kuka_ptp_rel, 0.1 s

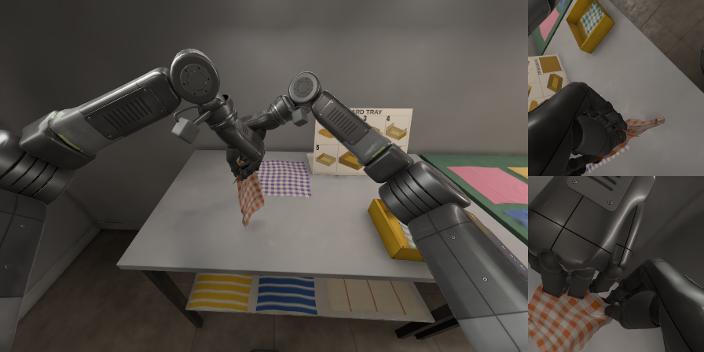R joints 92 11 -60 63 107 -75 -40, 544 74 1092, 0 26 -96, -1 96 26, 0, tips 16 40 125, 21 53 126, 2 48 124, -12 47 121, -28 49 109. L joints 107 32 -75 98 103 -86 -26, 458 74 1092, 21 26 -94, 0 97 26, 0, tips 14 -39 125, 21 -51 125, 4 -49 127, -12 -47 122, -27 -49 110. Torso joints 254. Base. Head 2 34. Camera 120 4 1356, 78 3 -62, 4 -100 0

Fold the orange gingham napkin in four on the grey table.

R: PTP_REL {A1 -0.88, A2 0.53, A3 0.62, A4 0.77, A5 0.29, A6 0.82, A7 -0.18}
L: PTP_REL {A1 0.34, A2 -0.65, A3 -0.58, A4 -0.26, A5 -0.47, A6 -0.85, A7 0.11}
